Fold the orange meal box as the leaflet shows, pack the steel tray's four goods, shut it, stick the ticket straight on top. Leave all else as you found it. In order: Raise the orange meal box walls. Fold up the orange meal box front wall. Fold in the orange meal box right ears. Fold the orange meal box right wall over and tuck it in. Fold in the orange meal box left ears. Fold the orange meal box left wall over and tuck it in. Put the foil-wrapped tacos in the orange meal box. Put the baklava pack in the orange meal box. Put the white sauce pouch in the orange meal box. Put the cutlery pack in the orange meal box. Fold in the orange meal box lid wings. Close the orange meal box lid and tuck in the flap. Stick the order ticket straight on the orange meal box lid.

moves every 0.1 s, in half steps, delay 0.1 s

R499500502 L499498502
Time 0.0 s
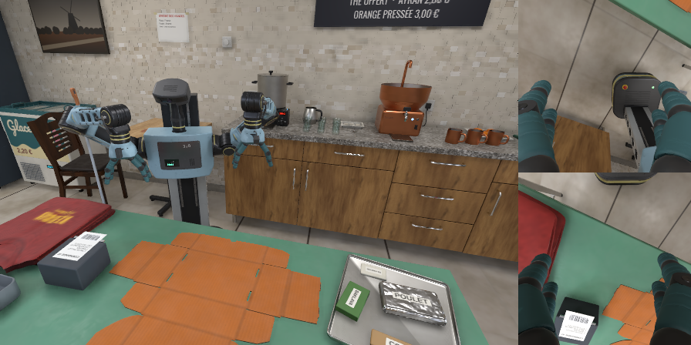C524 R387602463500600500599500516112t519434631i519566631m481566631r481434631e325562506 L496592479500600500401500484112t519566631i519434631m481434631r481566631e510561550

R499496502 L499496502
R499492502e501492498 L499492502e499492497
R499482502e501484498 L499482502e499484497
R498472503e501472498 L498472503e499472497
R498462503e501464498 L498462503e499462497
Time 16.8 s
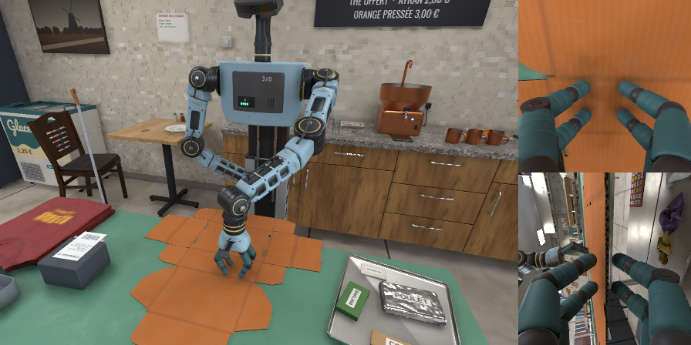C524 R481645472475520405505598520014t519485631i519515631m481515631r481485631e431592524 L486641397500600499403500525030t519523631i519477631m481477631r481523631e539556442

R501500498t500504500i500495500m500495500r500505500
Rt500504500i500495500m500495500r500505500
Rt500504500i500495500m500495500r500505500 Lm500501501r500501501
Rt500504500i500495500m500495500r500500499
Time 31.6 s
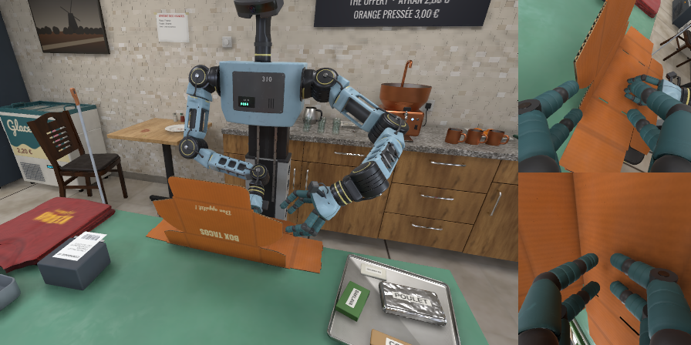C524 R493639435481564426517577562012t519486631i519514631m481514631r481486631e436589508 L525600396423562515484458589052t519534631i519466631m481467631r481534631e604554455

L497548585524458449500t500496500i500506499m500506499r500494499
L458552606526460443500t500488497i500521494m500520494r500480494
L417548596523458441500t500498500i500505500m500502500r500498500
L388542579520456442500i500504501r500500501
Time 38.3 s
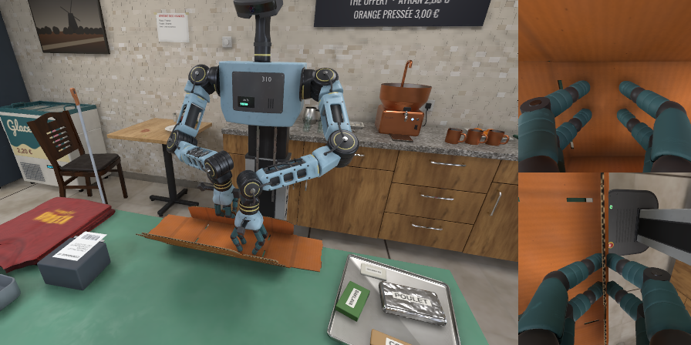C524 R476629448508594532525466591000t519494631i519507631m481508631r481494630e428582496 L495641421500600500404500527031t519523631i519476631m481477631r481523631e565566444

R490528459554504484500 Li500501500r500503501
Lt500499499
hold
hold
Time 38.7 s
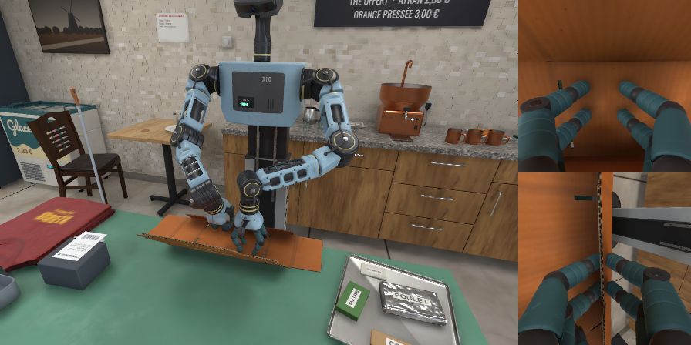C524 R474633442517579558521439577000t519494631i519507630m481508631r481494630e438571480 L495641420500600500404500527030t519522631i519476631m481477631r481523631e565566444

Lt500501500
Lt500501501i500502500
hold
R502494504488502504500t500520488i500471481m500470480r500526482
R505482515468502510500t500526483i500464473m500462471r500534474e435524540
R509472531450502516500i500463472m500462470r500535473e407532562 Lm500498501
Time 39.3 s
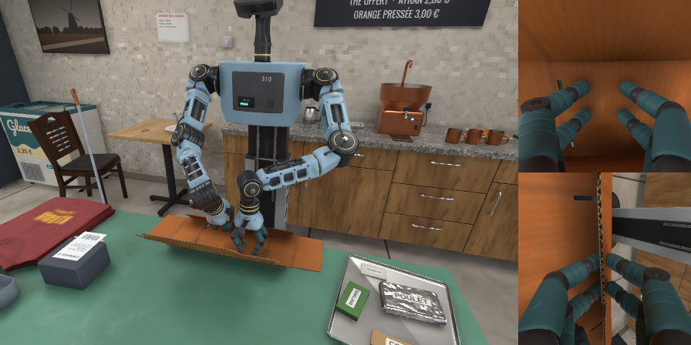C524 R474633442516580557521440577000t519494631i519507630m481508631r481494630e438571480 L495641421500600500404500527030t519523631i519477631m481477631r481523631e565566444

R514468546436502519500r500534473e400532574 Lm500498501
R518470558431502521500i500464473
R519476564425502522500
R520482567425502522500t500518490i500475484m500473483r500524484 Lm500499501
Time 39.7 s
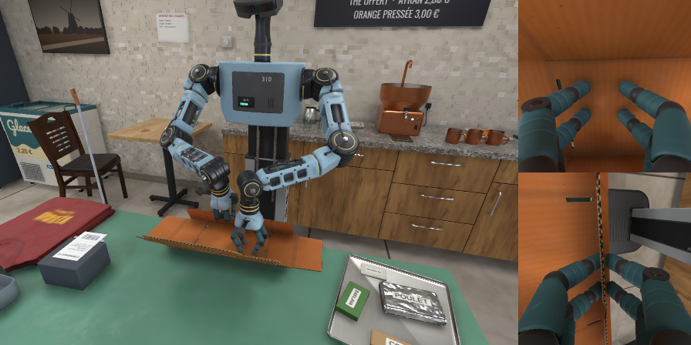C524 R475629447508595530525469592000t519494631i519506630m481507631r481495630e423576490 L495641420500600500404500527030t519523631i519477631m481476631r481523631e565566444

R521490569424502521500t500504498i500493497m500493497r500506497 Lt500501500
R519496564432502519500t500498500i500501500m500502500r500498500
R516498546452502513500t500496500i500503500m500504500r500496500
R511492528t500493500i500506500m500506500r500494500
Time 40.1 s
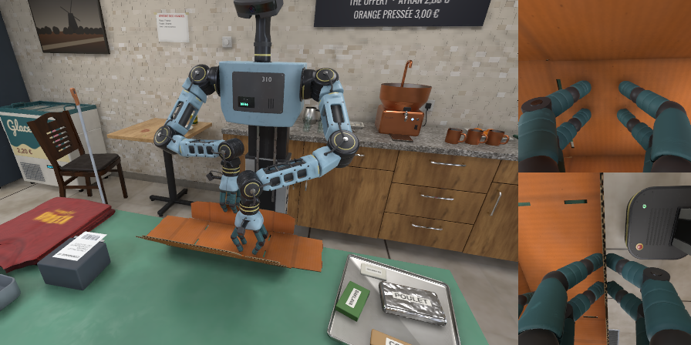C524 R478628457495599485527515595000t519492631i519508631m481509631r481493630e414579503 L495641421500600500404500528029t519523631i519478631m481476631r481523631e565566444

R507474516t500486499i500515499m500514499r500485500 Lm500500501
R503458514497500501500t500488500i500513500m500510500r500488501
R503444514t500493500i500508500 Li500499500
R495440516500510496500t500495500i500506500m500506500r500493500
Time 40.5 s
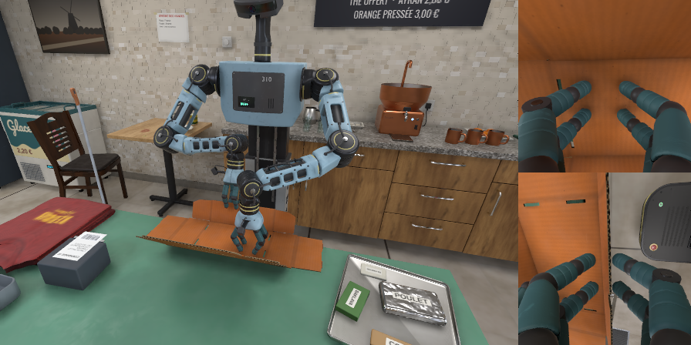C524 R479623460494597478527523594025t519479631i519520631m481520631r481481631e413579503 L495641421500600500404500528029t519523631i519478631m481476631r481523631e565566444

R464444520501540487500t500485500i500515500m500516500r500484500
R431454523501572475500m500515500
R404464523501596468500r500488500e436492595
R392474515503608464500e435484605 Lr500503500
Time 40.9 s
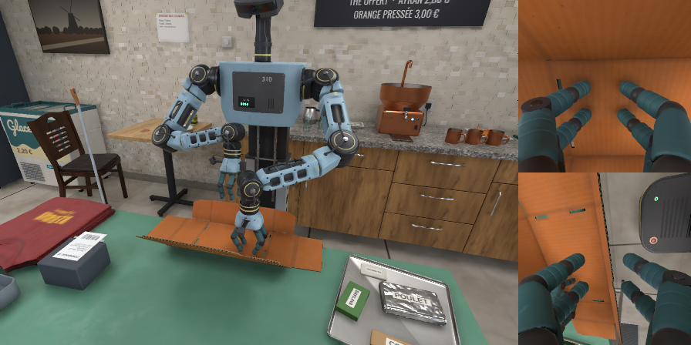C524 R476616463496598479542521588046t519468631i519530631m481531631r481470631e410579506 L495641421500600500404500528030t519523631i519477631m481476631r481523631e565566444

R387484500505612465500e441478602 Lm500501500
R386494486508612465500
R389504471509612466500
R389510462511612467500 Lr500502501
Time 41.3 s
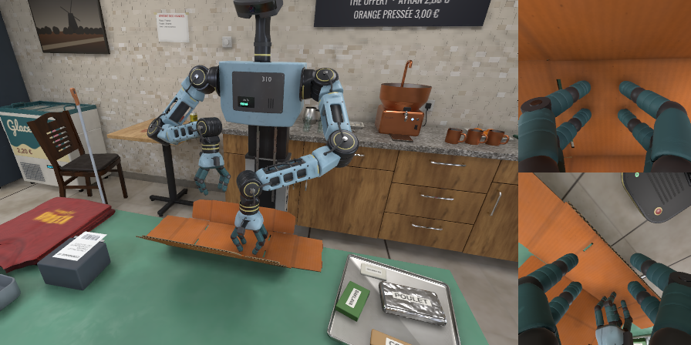C524 R457612463505598482591503542056t519464631i519536631m481536631r481464631e399574525 L495641421500600500404501528030t519523631i519477631m481476631r481524631e565566444

R392514459513612468500 Lr500501501
R393516457516612467500
R394516455517612468500e503504521
R395518453521612470500e512514507 Lm500502500
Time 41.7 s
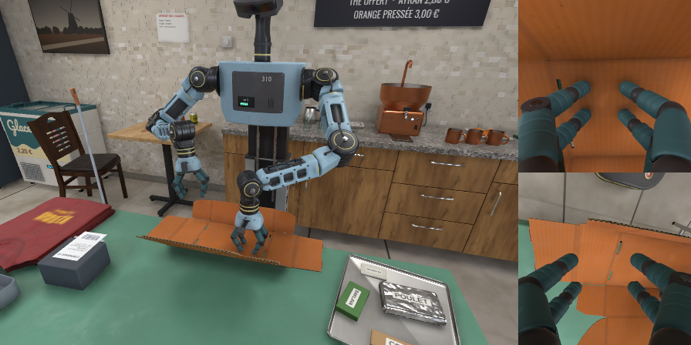C524 R442614457512598484599486490056t519464631i519536631m481536631r481464631e396572531 L495641421500600500404500528030t519523631i519477631m481476631r481524631e565566444

R401522448523610470500
R409530441525610471500 Lr500501501
R425542432527610472500
R442550424529610473500
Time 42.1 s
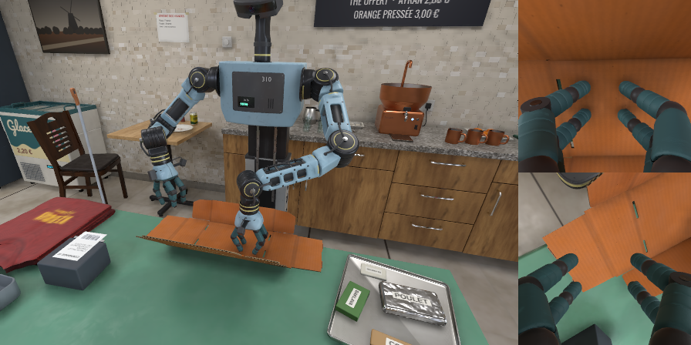C524 R424618448521597487566476429056t519464631i519536631m481536631r481464631e400576528 L495641421500600500404500528030t519523631i519477631m481476631r481524631e565566444

R458560415531610472500 Lm500503500
R469564413535608474500 Lr500501500
R474566409536608476500
R480560419534596479500
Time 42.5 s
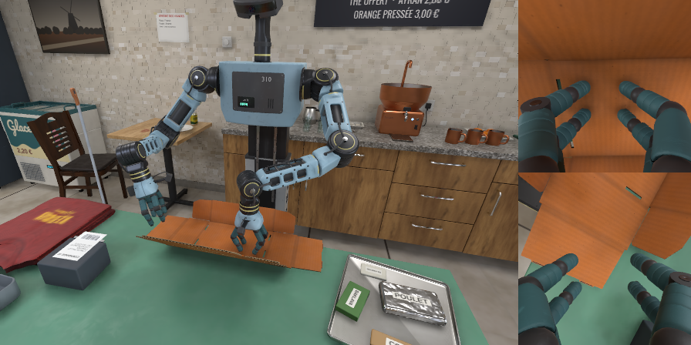C524 R417628435529595490510486401056t519464631i519536631m481536631r481464631e408580514 L495641421500600500404500527030t519523631i519477631m481476631r481524631e565566444

R488542443523568486500 Lm500504500r500500501
hold
hold
R502500497
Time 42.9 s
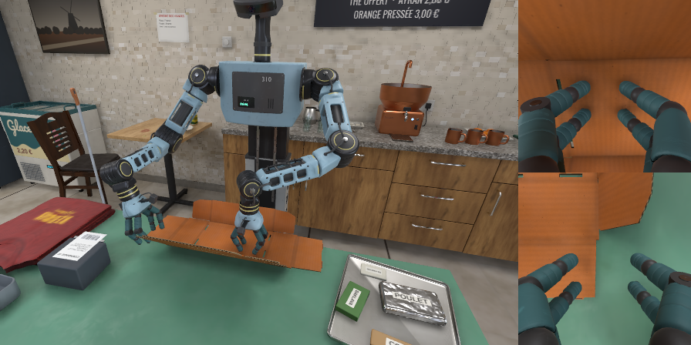C524 R415634426534594491474500403056t519464631i519536631m481536631r481464631e412579506 L495641421500600500404500528031t519523631i519477631m481476631r481524631e565566444

hold
hold
Lm500505499
hold
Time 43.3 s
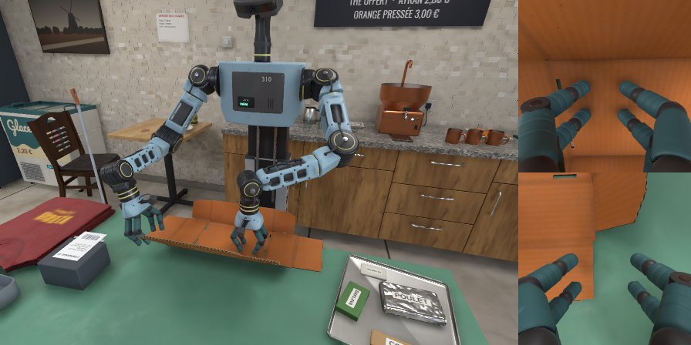C524 R415634426533594490472500404056t519464631i519536631m481536631r481464631e412579506 L495641421500600500404500527031t519523631i519477631m481476631r481524631e565566444

R501500498 Lr500499500
hold
Lm500498500
Li500501500
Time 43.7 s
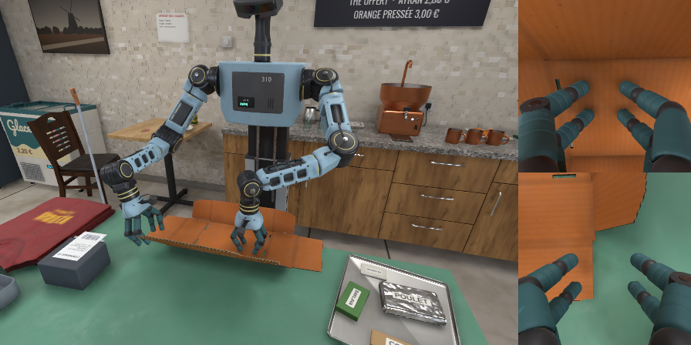C524 R415635425533594490473500404056t519464631i519536631m481536631r481464631e412579506 L495641421500600500404500527031t519523631i519476631m481480631r481523631e565566444

hold
Lm500498500
Li500502500
hold
R521504501 Lr500501500
R547512503502498501500 Lr500501501
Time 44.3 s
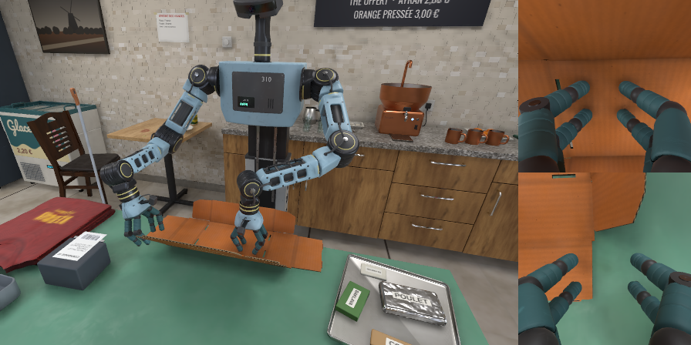C524 R415635425533594490473500404056t519464631i519536631m481536631r481464631e412580506 L495641421500600500404500527031t519523631i519476631m481477631r481523631e565566444

R572520505502496501500
R584522505500494500500 Lm500499501
R572518517501486503500 Li500503501
R545510533501478506500
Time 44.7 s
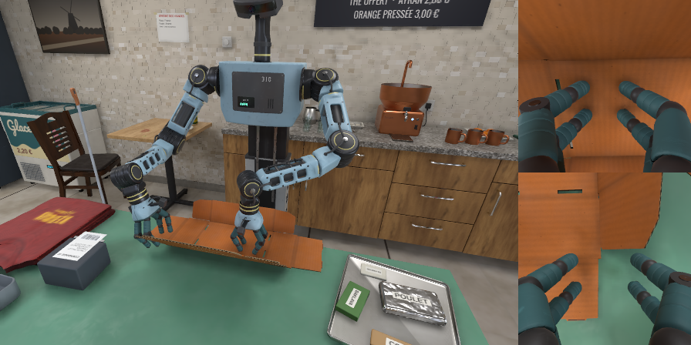C524 R423637426533594491474500403056t519464631i519536631m481536631r481464631e415582507 L495641421500600500404500527031t519523631i519476631m481477631r481523631e565566444

R531492545503468511500
R525472546502464513500
R540458539502470513500i500499501 Li500502500
R558454531502480513500 Lm500499500
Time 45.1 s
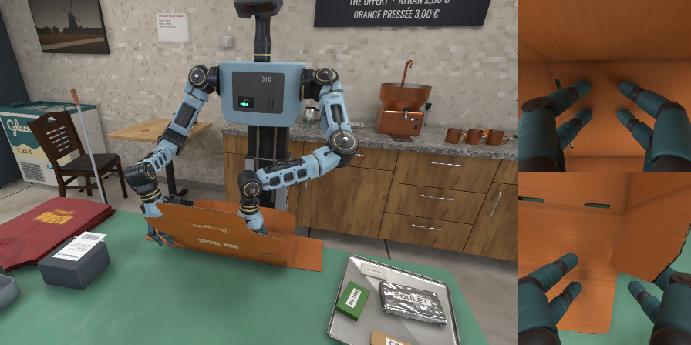C524 R430637431529595496488500401057t519464631i519537631m481536631r481464631e415583510 L495641421500600499404500527031t519523631i519477632m481477631r481523631e565566444

R577462517
R587474504
R590490488
R584504475 Lm500499500
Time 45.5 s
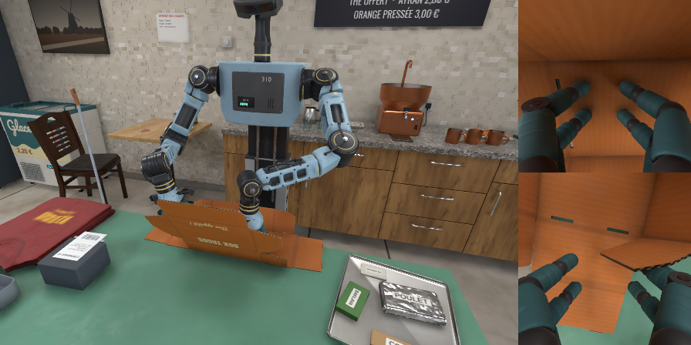C524 R441631435524597499496499400056t519464631i519536632m481536631r481464631e418585511 L495641421500600500404500527031t519523631i519477631m481477631r481523631e565566444

R566508473 Li500503499
Ri500500499
hold
hold
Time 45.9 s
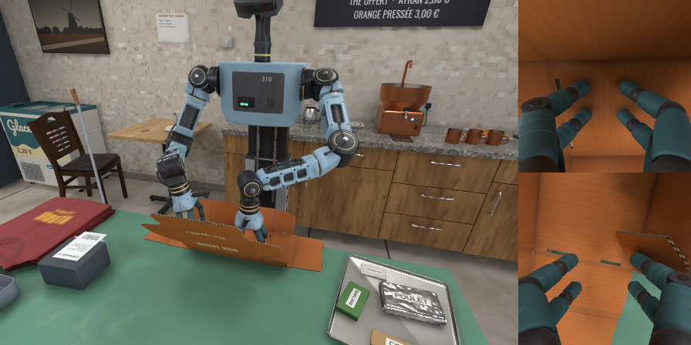C524 R451631432524597499496500400055t519464631i519535631m481536631r481464631e422585507 L495641421500600500404500527030t519523631i519477631m481477631r481523631e565566444

Li500499500
R502500501i500501500
hold
Ri500502500 Lr500502500
R494502513500502500500 Li500499500
